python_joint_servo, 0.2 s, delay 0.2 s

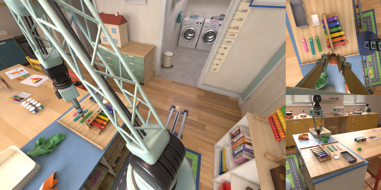R joints 11 33 124 1 23 -82, 640 -117 1007, 0 1 -100, -94 34 0, 32. Torso joints 214. Camera 16 137 1648, 32 -65 -69, -90 -44 0
arm.servo_j([0.194, 0.583, 2.156, 0.017, 0.403, -1.429])
arm.gripper.move(0.032)
torso.move(0.214)

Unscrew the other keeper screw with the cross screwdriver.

arm.servo_j([0.190, 0.586, 2.154, -0.006, 0.398, -2.054])
arm.gripper.move(0.000)
